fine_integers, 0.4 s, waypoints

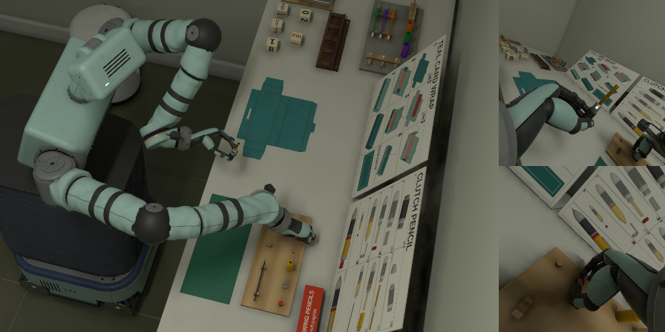R 740 -139 5, 1 8 -100, 100 -1 1, 9, tips 14 22 90, 15 51 91, 6 37 62. L 517 3 119, 87 -41 -26, -43 -90 0, 10, tips 12 -27 105, 18 -50 105, 3 -50 105. Base. Camera 791 -1051 1777, -11 52 -84, 97 24 2
73983,-13901,471,-21925,-21696,-982,896,1419,2250,8992,1499,5121,9118,567,3692,6173,51740,329,11945,22467,-5051,17200,997,1219,-2731,10481,1819,-4993,10491,288,-4982,10535,0,0,0

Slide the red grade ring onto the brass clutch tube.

73896,-13915,194,-21913,-21686,-937,762,1419,2110,9032,1618,4492,9228,567,3693,6183,51758,323,11960,22467,-5055,17201,0,1417,-4827,9682,1721,-3814,10011,351,-4156,10184,3,26,3
